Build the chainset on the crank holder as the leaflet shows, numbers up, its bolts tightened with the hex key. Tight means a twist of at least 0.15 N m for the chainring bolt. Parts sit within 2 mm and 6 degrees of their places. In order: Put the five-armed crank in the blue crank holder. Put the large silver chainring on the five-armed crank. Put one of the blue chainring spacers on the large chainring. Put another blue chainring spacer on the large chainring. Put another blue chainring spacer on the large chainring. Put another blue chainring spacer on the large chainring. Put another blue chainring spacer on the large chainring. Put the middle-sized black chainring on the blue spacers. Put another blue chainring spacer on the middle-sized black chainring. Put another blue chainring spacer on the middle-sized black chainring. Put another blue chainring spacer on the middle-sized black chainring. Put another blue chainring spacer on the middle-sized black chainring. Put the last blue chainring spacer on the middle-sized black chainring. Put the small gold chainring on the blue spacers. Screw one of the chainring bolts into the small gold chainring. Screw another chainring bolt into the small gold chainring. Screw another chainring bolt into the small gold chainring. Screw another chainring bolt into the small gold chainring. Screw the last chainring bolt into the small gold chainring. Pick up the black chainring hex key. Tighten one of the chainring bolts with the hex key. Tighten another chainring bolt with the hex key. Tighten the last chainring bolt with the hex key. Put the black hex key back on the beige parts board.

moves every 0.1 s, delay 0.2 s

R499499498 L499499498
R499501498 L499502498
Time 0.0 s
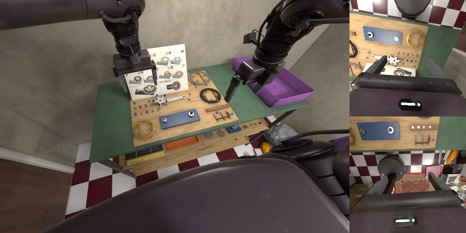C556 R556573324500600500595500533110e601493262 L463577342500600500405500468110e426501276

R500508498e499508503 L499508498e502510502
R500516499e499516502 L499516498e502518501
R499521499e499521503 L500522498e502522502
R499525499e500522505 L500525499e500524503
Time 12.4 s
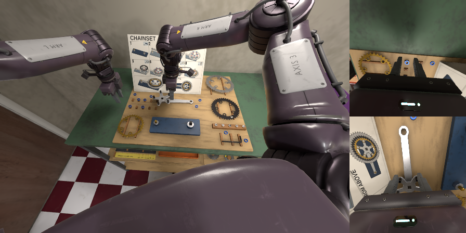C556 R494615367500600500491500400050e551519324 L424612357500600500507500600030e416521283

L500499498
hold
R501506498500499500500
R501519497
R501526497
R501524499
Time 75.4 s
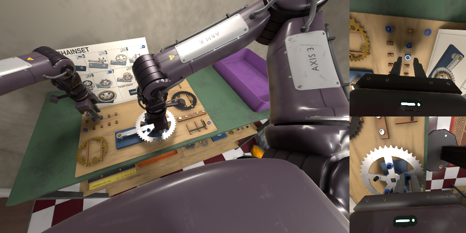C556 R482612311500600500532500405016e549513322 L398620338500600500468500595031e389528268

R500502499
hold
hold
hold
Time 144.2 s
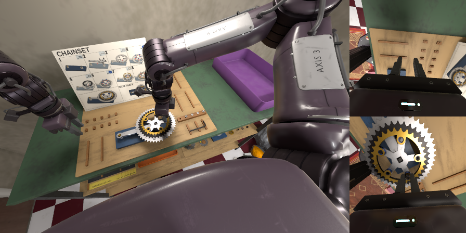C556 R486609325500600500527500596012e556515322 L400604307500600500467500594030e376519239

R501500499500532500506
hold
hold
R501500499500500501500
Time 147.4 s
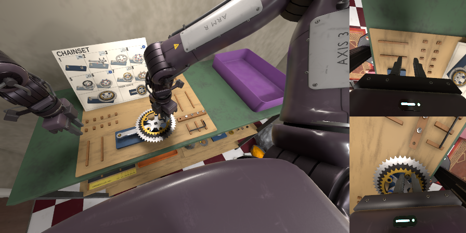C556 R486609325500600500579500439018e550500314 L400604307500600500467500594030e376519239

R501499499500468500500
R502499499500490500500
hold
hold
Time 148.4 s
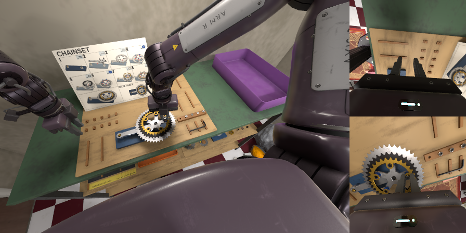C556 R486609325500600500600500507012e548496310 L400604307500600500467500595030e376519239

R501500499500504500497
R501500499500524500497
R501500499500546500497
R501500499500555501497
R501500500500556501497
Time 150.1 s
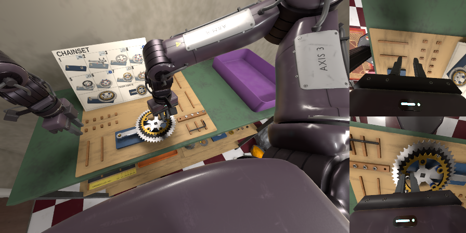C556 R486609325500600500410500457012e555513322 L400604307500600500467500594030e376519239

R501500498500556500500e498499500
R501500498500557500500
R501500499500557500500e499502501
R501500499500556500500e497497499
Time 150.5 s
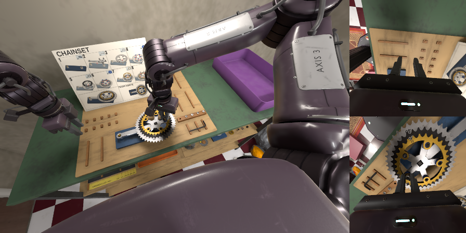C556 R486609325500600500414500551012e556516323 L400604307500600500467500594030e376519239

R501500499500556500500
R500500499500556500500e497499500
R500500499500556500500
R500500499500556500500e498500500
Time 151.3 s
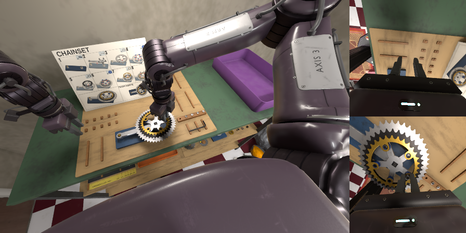C556 R486609325500600500557500582012e556515323 L400604307500600500467500594030e376519239

hold
R501499499500495500500
R501499498500475500500e495493497
R501499499500454500500
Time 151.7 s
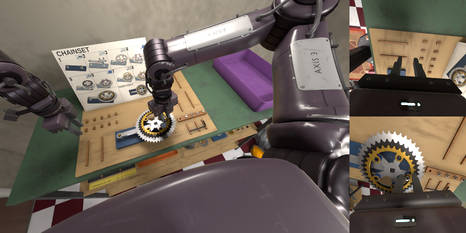C556 R486610325500600499578501563020e556517323 L400604307500600500467500595030e376519239

R501499499500445500500e495489496
R501500499500444500500
R501500500500444501500e495489495
R501500499500444501500
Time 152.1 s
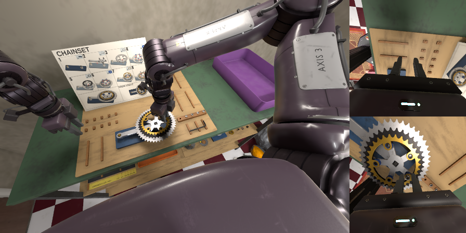C556 R486609325501600499530501595019e555513322 L400604307500600500467500595030e376519239

R501499499500444500500
R502499499500444500500e494489493
R501499500500444501500
R501499499500443500500
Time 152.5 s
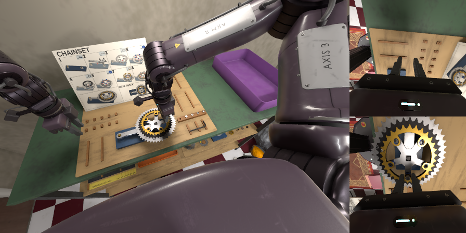C556 R486610325501600499447501585019e553509319 L400604307500600500467500594030e376519239

R501499499501443500500e492488493
R501500499500444501500
R501499499500444501500
R502499500500444500500e497497497
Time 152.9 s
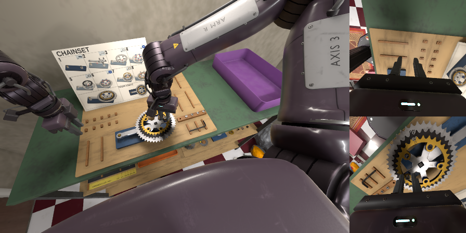C556 R486610325501600500400501502019e551502315 L400604307500600500467500595030e376519239

R501499500500444500500e498501500
R501500499500444500500e499501501
R501500499500444500500e499501502
R501500499500444500500e499501501
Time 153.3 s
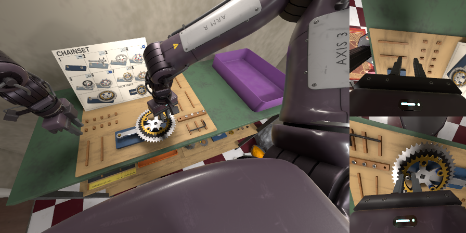C556 R486609325501600500426500433019e550501314 L400604307500600500467500594030e376519239

R501499499500443501500e500500500
R502499499500443500500e500500500
R502499500500444500500e499501501
R501500500500444500500e499501501
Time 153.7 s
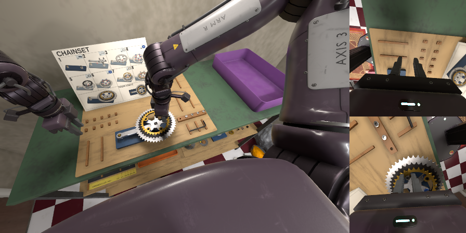C556 R486610325500600500504500400019e550501314 L400604307500600500467500594030e376519239

R501500499500444500500e498501501
R501500499500443500500e498501501
R501499499499443500500
R501499499499448500490
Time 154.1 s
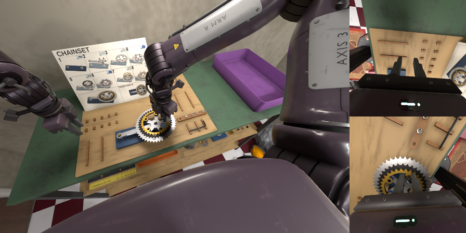C556 R486610325500600500579500439019e550500314 L400604307500600500467500595030e376519239

R501499500500468500500
hold
hold
hold
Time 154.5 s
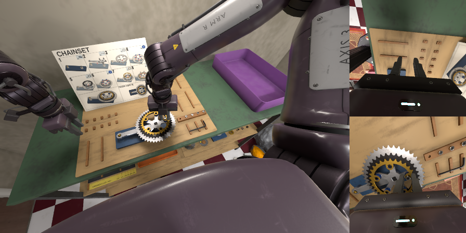C556 R486610325500600499600500506019e549498312 L400604307500600500467500594030e376519239

hold
hold
R501500499500500501497
R501500499500500501497
R501500499500500500505
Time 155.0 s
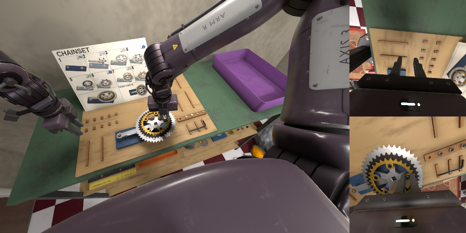C556 R486610325500600499600500507012e549498312 L400604307500600500467500594030e376519239

hold
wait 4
R501500499500524500500
R501500499500548500500
R501500499500556500500
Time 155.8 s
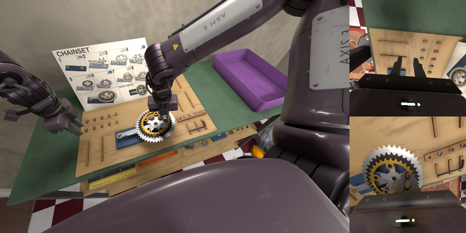C556 R486610325500600499600500507012e549498312 L400604307500600500467500595030e376519239

R501500499500556500500e504512508
R501500499500556500500
R500500499501557500500
R500500499501556500500
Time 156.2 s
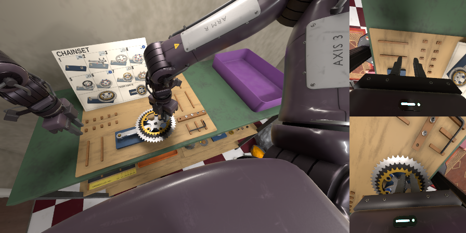C556 R486610325500600500574500433012e552503316 L400604307500600500467500594030e376519239

R500500499500556501500e503511507
R500500499500556501500
R500500500500556500500
R501500500500557500500
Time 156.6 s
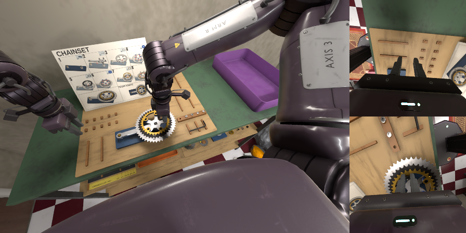C556 R486610325500600500496500400012e554508319 L400604307500600500467500595030e376519239

R501500500501557500500e502511505
R501500500501556500500
R501500499500556500500
R501500499500556500500e499501501
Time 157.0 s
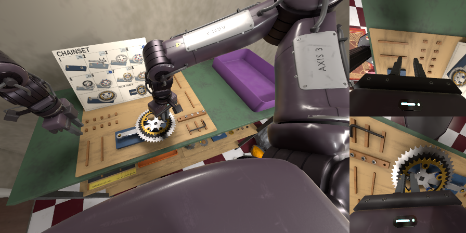C556 R486610325501600500421500439012e555513322 L400604307500600500467500594030e376519239

R501500499500556500500e498497499
R501500499501557500500
R501500499500557500500e498501501
R501500499500556500500e498498500
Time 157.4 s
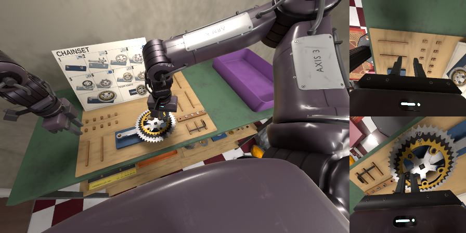C556 R486610325500600500405500531012e556516323 L400604307500600500467500595030e376519239

R501500499500556500500e499501501
R501500499500557500500e499499500
R501500499500556500500
R501500499500556500500e499503501
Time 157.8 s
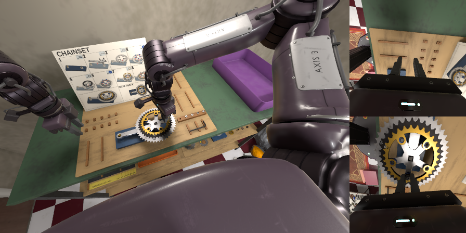C556 R486610325500600500453500588012e556516323 L400604307500600500467500595030e376519239

R501500499500557500500e499498499
R501500499500556500500
R501500499500552500500e501509504
R501500499500532500500
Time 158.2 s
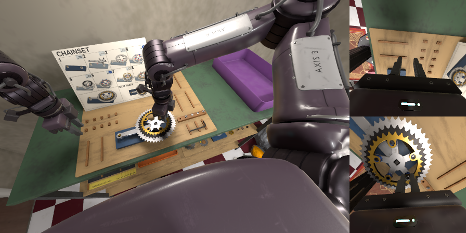C556 R486610325500600500548500588012e556516323 L400604307500600500467500594030e376519239

R501500499500511500500
hold
hold
R501500499500500500510
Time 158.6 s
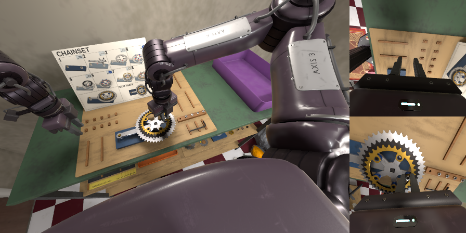C556 R486610325500600500578500563012e556518324 L400604307500600500467500594030e376519239

R501500499500500500509
hold
hold
R502498499
R502493499e500495498
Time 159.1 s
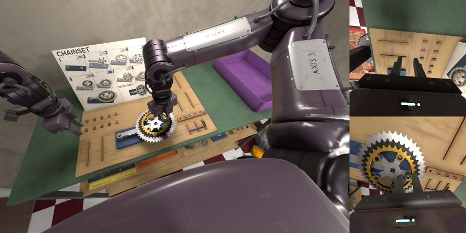C556 R486610325500600500578500563022e556518324 L400604307500600500467500594030e376519239

R501489500e500488495
R501491500500497500500e499488495
R503496500500492500503e500491496
R508498503500479501500e505493496
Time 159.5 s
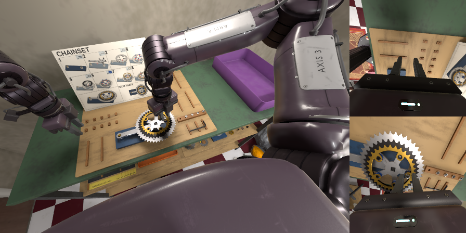C556 R486607325500600500578500563021e556515322 L400604307500600500467500594030e376519239

R513499505500465500500e508492495
R516500506500456500500e510493495
R518499507500451500500e512494495
R518499508500449500500e512493494
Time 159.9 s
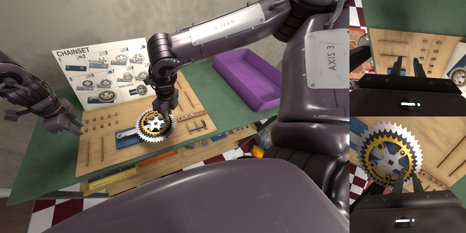C556 R490606327500600500546500589024e559511320 L400604307500600500467500595030e376519239

R518500507500448500500e510492493
R518500507500448500500e510492493
R518499507500448500500e511495494
R518499508500448500500e513503498
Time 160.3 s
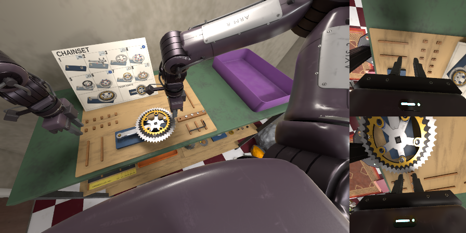C556 R497606330500600500470501595024e564508317 L400604307500600500467500595030e376519239

R518500508500448500500e515509501
R518502507500448500500e514508500
R518507507500449500500e512510501
R516519507501451500500e510516505
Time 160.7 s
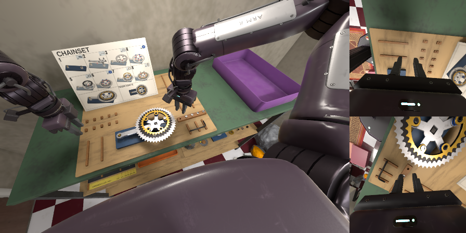C556 R505607334500600499410500544024e571508315 L400604307500600500467500595030e376519239

R514530506500456500500e507523510
R511526504500470500500e505520508
R506516502501484500500e504514505
R503506500501493500500
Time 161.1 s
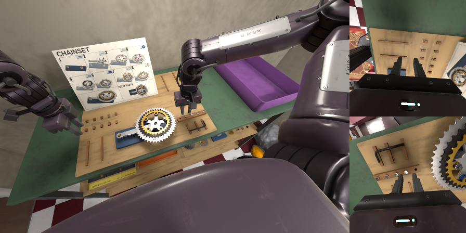C556 R511616337501600499403500477024e576515317 L400604307500600500467500595030e376519239

R501501499
R500499499
hold
R500500499
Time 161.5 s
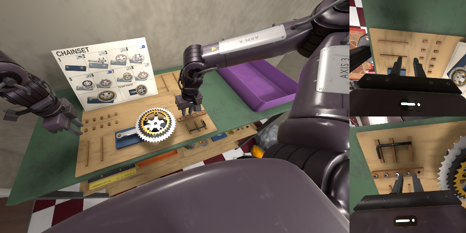C556 R512619338501600500405501467024e577519318 L400604307500600500467500594030e376519239

R500506499
R500513499500500501500
R501514499
R501510499
R501505499
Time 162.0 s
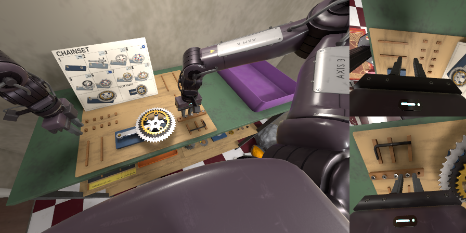C556 R512623338500600500405500467024e577521319 L400604307500600500467500594030e376519239

hold
hold
R500499498500500500484
hold
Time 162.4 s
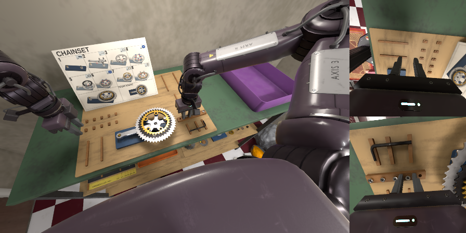C556 R512625338500600500405500467024e577522320 L400604307500600500467500595030e376519239

hold
hold
hold
hold
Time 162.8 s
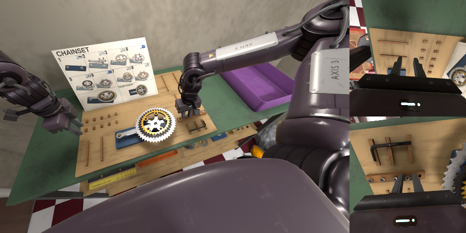C556 R512625337500600500405500467017e576522320 L400604307500600500467500594030e376519239

hold
hold
hold
R501500500500500500490
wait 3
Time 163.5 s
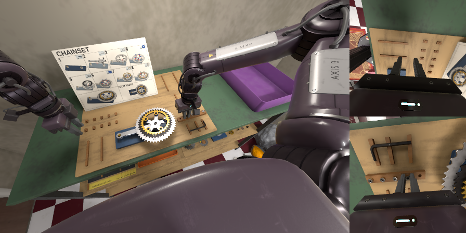C556 R512625338500600500405500467012e577522320 L400604307500600500467500594030e376519239

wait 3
R501494499
R500486499
R498469498500496500500
R496454496500490500500
R488450491500478500500e493474491
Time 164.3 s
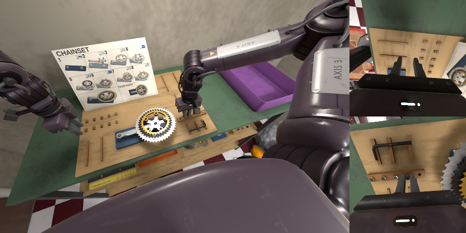C556 R512622338500600500405500468011e577521319 L400604307500600500467500595030e376519239

R480457486500464499500e483472493
R474473484500455499500e477478497
R472488484499451500500e475485500
R472496484499449500500e474488502
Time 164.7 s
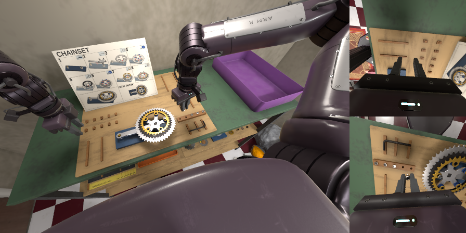C556 R507602334500600500422500437011e575510315 L400604307500600500467500595030e375519239

R473499483500449501500e473490501
R473500482500449501500e473490500
R473499482500449501500e471490498
R473499482500449500500
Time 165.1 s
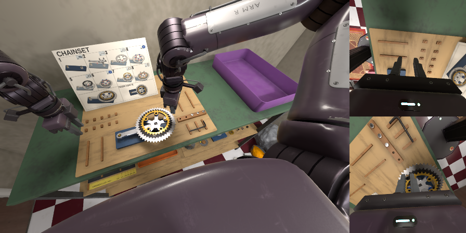C556 R494599327500600500489500401011e564504314 L400604307500600500467500595030e376519239

R473500482500449500500
R473500483500449501500
R473500483500449501500
R475504484500452500500
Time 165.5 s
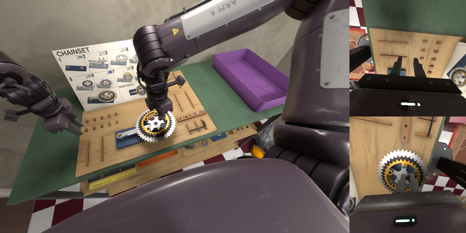C556 R482599320501600500563500422011e551499313 L400604307500600500467500594030e376519239

R478509486500458500500e471496492
R486513490499472501500e479500496
R494513494500485501500e487504501
R499509498500494500500
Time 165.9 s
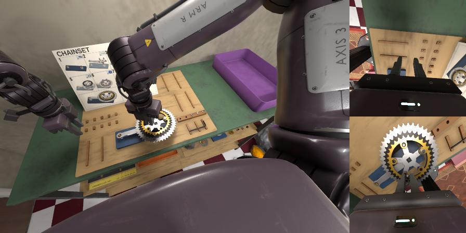C556 R470602313501600500599499484011e538496310 L400604307500600500467500594030e376519239

hold
hold
R501499498500500501500
hold
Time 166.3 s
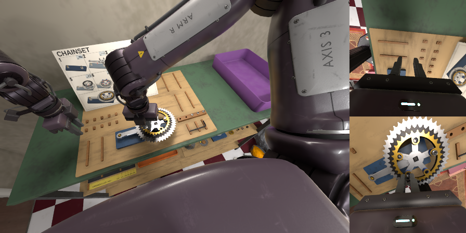C556 R468606312501600500600499498011e534498310 L400604307500600500467500595030e376519239

R502499499
R502499500
R502500500500496500500
R501501500500492500500
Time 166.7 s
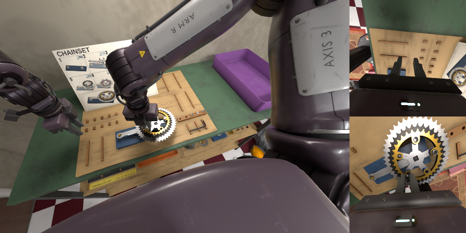C556 R468606311500600499600500498011e535498310 L400604307500600500467500595030e376519239

R501501500500491500500
R502501500500492500500
R502503500500495500500
R502504500
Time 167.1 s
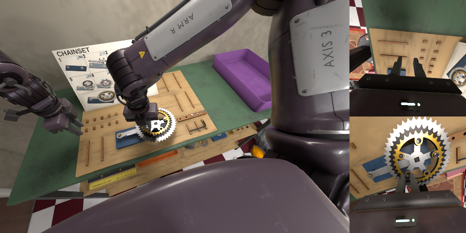C556 R468606312500600499600500510011e535497310 L400604307500600500467500595030e376519239

R501504499
R501504499
hold
hold
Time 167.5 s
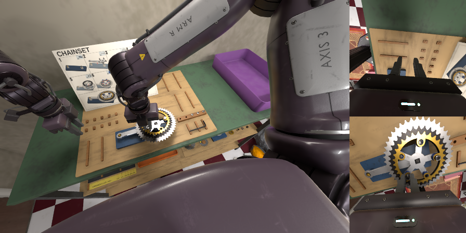C556 R468608312500600499599500512011e534498310 L400604307500600500467500594030e376519239

hold
R501500499
hold
hold
R502501499
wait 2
R501499499
hold
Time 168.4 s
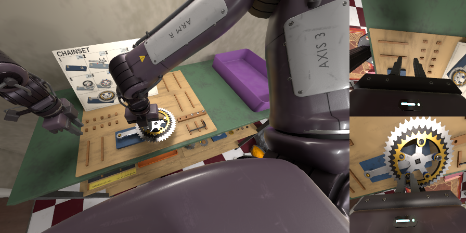C556 R468609312500600499599500512012e534498310 L400604308500600500467500594030e376519239

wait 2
R501500499500524500506
R502501499501549500500
R501501499500556501500
R501501499500556501500
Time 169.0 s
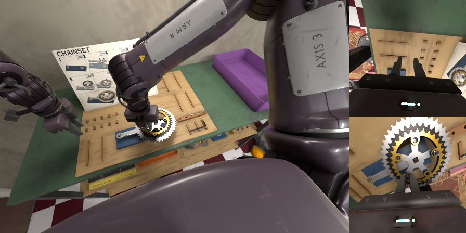C556 R468609312500600500599500486012e534499311 L400604307500600500467500594030e376519239

R501501499500556500500
R501501499500557500500e501513509
R501501499500557500500
R501501499500556501500
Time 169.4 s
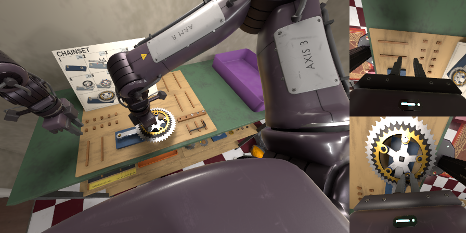C556 R468609312500600500554500416012e536506316 L400604307500600500467500595030e376519239

R501501499500556501500
R501501499500557500500
R501501499500557500500e499512506
R501501500500557500500e499508503
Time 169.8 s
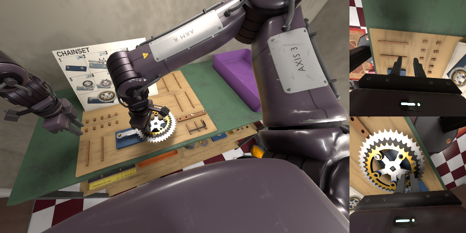C556 R468609312500600500470500405012e537512320 L400604307500600500467500594030e376519239

R501501500500556500500e498502500
R501501500501556500500e498500500
R501501500501557500500e499499500
R501501500500557500500e499503501
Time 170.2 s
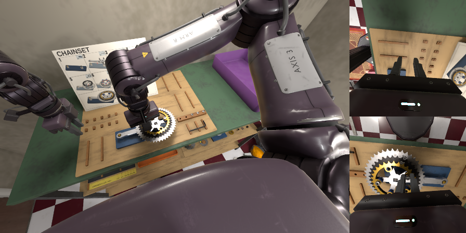C556 R468609312500600500404500472012e537514322 L400604308500600500467500595030e376519240

R502501500500557500500e498499499
R502501500500557500500
R502501500500556500500e498501500
R502501500500556500500e498500499
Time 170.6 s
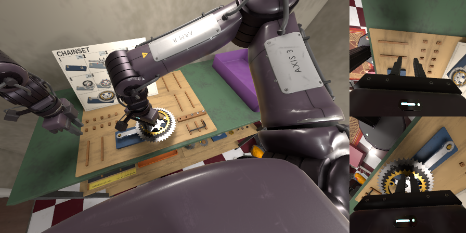C556 R468609312500600500412500547012e537514321 L400604308500600500467500594030e376519240

R502501500500556500500e498502500
R502501500500557500500e499502501
R502501499500557500500e499504502
R502501499500556500500e498500500
